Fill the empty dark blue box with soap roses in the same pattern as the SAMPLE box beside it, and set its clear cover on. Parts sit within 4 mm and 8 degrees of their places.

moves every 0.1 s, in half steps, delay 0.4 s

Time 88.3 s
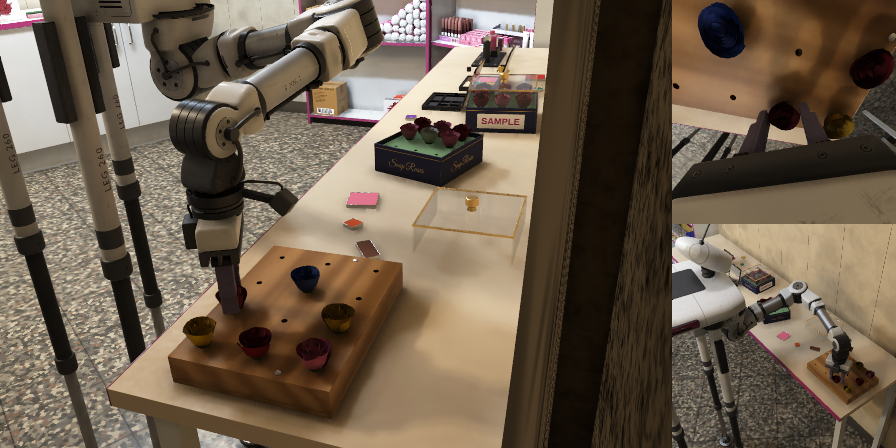C526 R459612428500600500509500400039e501539507

R500476500500500500497
R500452500500500500497
R501426502500500500497
R503412505500500500497
R512412521500500500497
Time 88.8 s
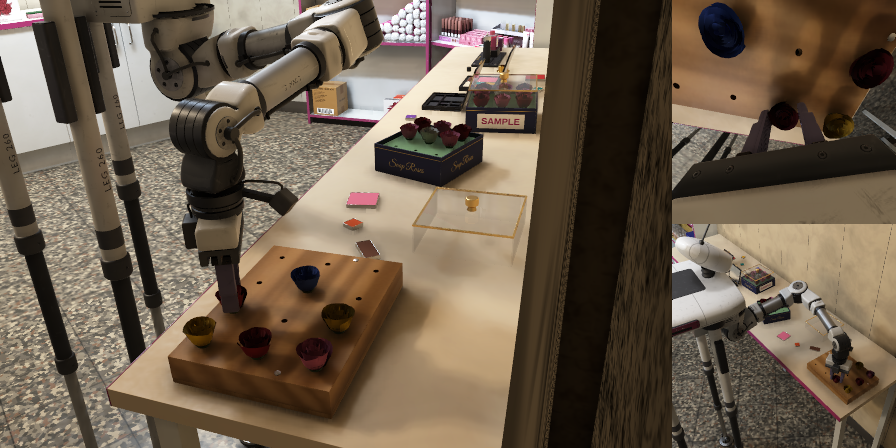C526 R459612428500600500509500400037e501539507

R523422538500500500497e516486543
R539448559500500500497e530504563
R550476576501500502497
R558492590501500502497
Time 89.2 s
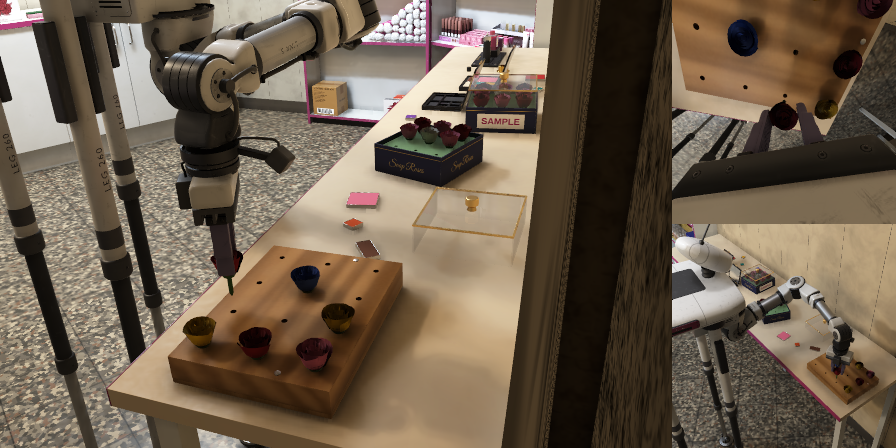C526 R459596429500600500509500400035e500533509

R561498595500500500497
R564500596502500499497
R564502596502500499497
R564502596502500499497
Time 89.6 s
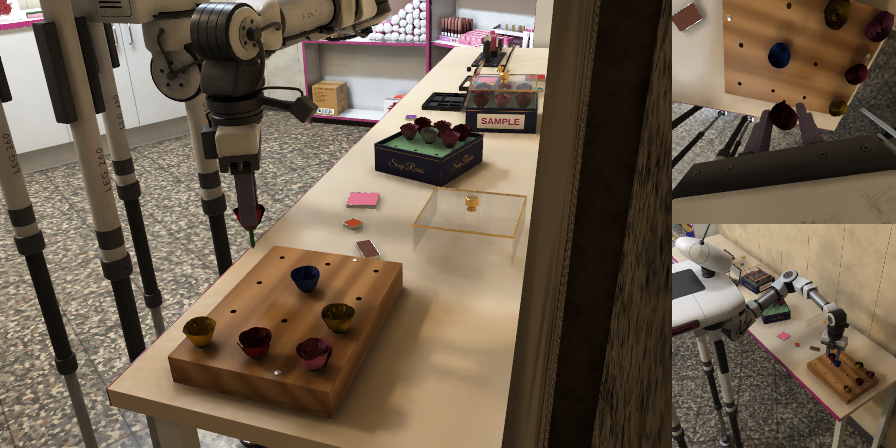C526 R467587442500600500509500400034e505531521

R564500598500500500497
R564500598500500500497
R564500598502500499497
R564500596502500499497e477502609
